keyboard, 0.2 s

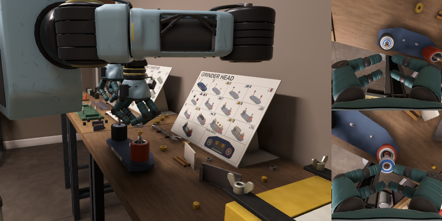R -79 199 683, 1 100 0, 85 -1 -53, 19, tips 19 -17 109, 19 18 109, -19 10 106, -19 -10 106. L -171 167 858, 0 100 0, 68 0 -73, 16, tips 19 16 109, 19 -16 109, -19 -16 109, -19 16 109. Base. Camera 334, 1 21 98, 100 -3 0

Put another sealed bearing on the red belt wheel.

R> f3 x15 L> x1
